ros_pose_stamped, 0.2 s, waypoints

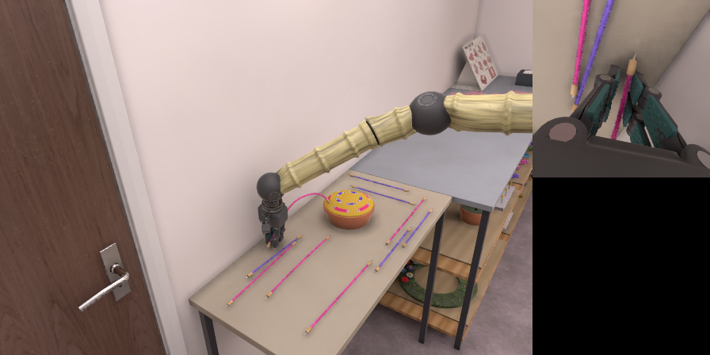R 973 19 27, 15 -17 -97, 99 6 15, 15. Base. Camera 282 865 847, 56 -68 -48, -79 -61 -8
pose: {position: {x: 0.9735, y: 0.0193, z: 0.0274}, orientation: {x: 0.685, y: 0.719, z: -0.009, w: 0.116}}
gripper: {position: 0.0153}
base: {forward: 0.0000, left: 0.0000, turn_left: 0.000}

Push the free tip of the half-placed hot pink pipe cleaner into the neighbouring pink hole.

pose: {position: {x: 0.9731, y: 0.0223, z: 0.0270}, orientation: {x: 0.688, y: 0.716, z: -0.006, w: 0.114}}
